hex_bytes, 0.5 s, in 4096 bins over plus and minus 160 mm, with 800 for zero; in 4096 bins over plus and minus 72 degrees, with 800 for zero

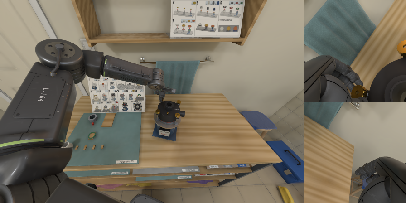R 477 233 146, 0 100 0, 31 0 95, 81, tips 13 -10 103, 18 89 104, 3 90 105, -11 90 102, -24 88 86. L 54 390 457, -2 100 -1, -31 -2 -95, 16, tips 14 -25 104, 20 -54 105, 4 -54 105, -8 -34 49, -18 -33 45. Base. Head 18 42. Camera 616, 0 67 74, 100 0 0

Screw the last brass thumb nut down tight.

8048027FF8008008000008008008008008008008008008008008008008008008007FB8018018027F5DBDFB27F383280E8097ED8038047FC7FC7FA7F47F57FC7F37FD800800800800800
